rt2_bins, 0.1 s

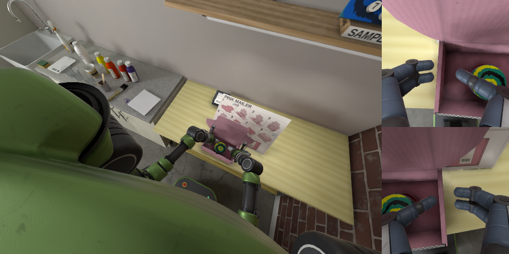R 463 -138 86, 58 -14 -80, -6 -99 12, 28, tips 0 -23 129, 12 22 131, -12 22 130. L 476 76 90, 54 5 -84, -7 -99 -10, 34, tips 0 26 129, 12 -26 131, -12 -26 130. Base. Camera 89 28 916, 42 21 -89, 45 -90 0

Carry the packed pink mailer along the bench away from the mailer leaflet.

0 128 129 123 131 128 127 198 128 128 128 128 128 128 128 128 128 129 129 122 125 127 127 191 128 129 127 128 127 128 128 127 128 128 128 128
